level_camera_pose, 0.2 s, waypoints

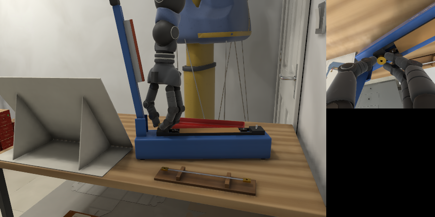R -15 246 738, -9 99 -10, 77 0 -64, 17, tips 0 -21 177, 15 19 178, -15 18 178. Base. Camera 356, -1 27 96, 100 4 0
R496562434491599490577500436017t500500500i500500500m500500500 B500500500

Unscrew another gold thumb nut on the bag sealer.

R497562435491599490577501436023t500498499i500503500m500503500
